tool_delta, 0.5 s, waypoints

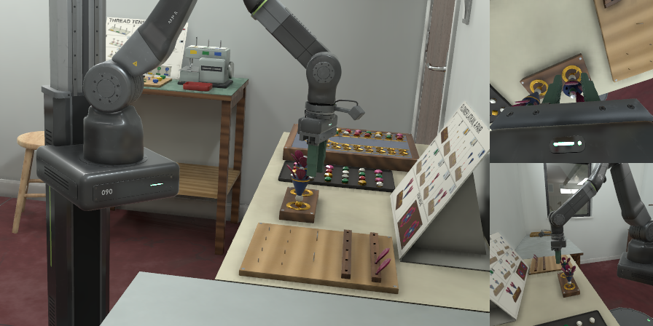R 183 431 1519, 0 100 0, -46 -1 -89, 33. Base. Camera 538, 2 27 96, 100 -6 0

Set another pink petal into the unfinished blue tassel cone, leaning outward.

R509508471501500498500 B500500500
